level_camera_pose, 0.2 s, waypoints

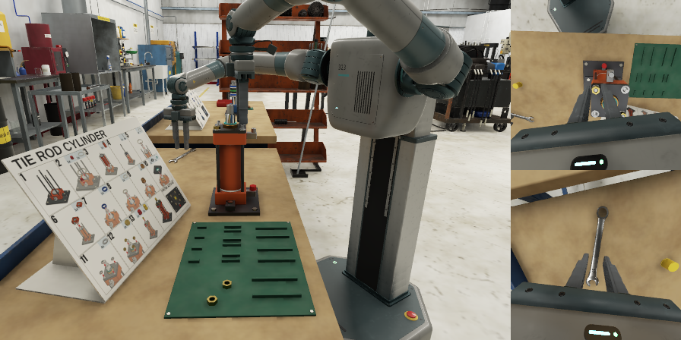R -318 386 1418, 0 100 0, 96 0 -30, 34. L -37 182 980, 0 100 0, 21 0 -98, 25. Base. Camera 430, 0 33 94, 100 -1 0
R421596605500600500596500470034 L491545495500600500521500402025 B500500500

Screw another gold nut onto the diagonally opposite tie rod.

L491545495500600500579500439025
